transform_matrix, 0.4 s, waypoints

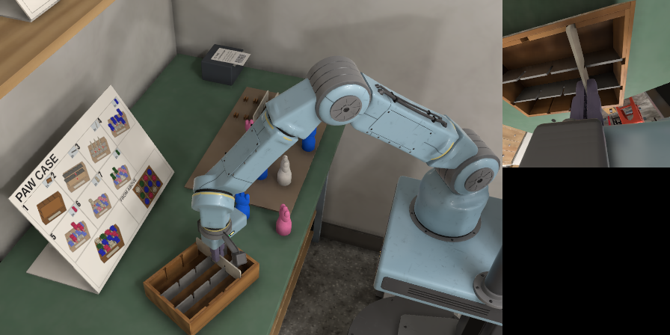R 531 292 873, 0 0 -100, -39 -92 0, 2. Base. Camera 202 998 1866, 24 -69 -68, -94 -34 1
matrix: 0.919 -0.395 0.000 0.531 -0.395 -0.919 0.001 0.292 0.000 -0.001 -1.000 0.873; gripper: 0.002
base: 0.000 0.000 0.000

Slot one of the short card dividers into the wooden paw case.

matrix: 0.919 -0.395 0.000 0.531 -0.395 -0.919 0.000 0.292 0.000 0.000 -1.000 0.863; gripper: 0.000
base: 0.000 0.001 0.000
